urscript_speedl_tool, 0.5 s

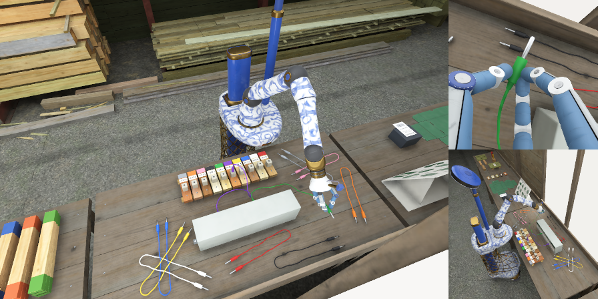R 406 924 433, 26 77 -58, -97 18 -18, 6, tips 0 -23 146, 7 1 148, -3 1 145. Base. Camera 1092, -2 77 64, 100 3 0

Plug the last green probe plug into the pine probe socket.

speedl(in_tool([0.000, 0.000, 0.000, 0.00, 0.00, 0.00]), a=5)
rq_move(232)
set_thumb([0.000, 0.000, 0.000])
set_index([0.000, 0.000, 0.000])
set_middle([0.000, 0.000, 0.000])
set_base([0.013, -0.091, 0.000])
